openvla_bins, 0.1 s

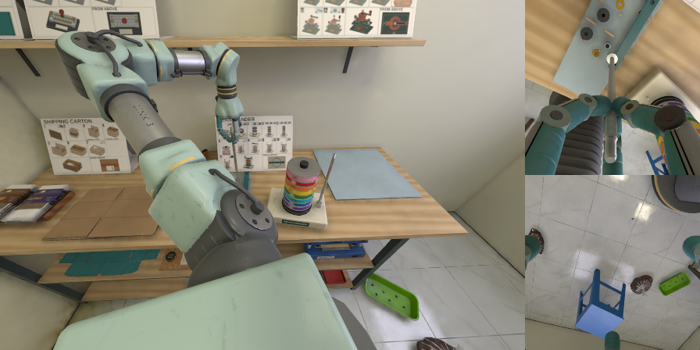R 395 578 -171, 1 76 65, 15 -65 75, 140, tips 0 -79 146, 67 39 146, -68 39 147. L -109 -134 644, 0 75 66, 48 -58 66, 4, tips 0 8 146, 9 -5 146, -10 -6 146. Base. Head 74 41. Camera 646, 0 -76 -66

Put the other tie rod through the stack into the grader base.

128 128 128 128 128 128 250 128 128 128 128 128 128 128 128 128 136 128 120 128 104 105 4 128 128 128 128 128 128 128 128 128 128 128 128 128 128
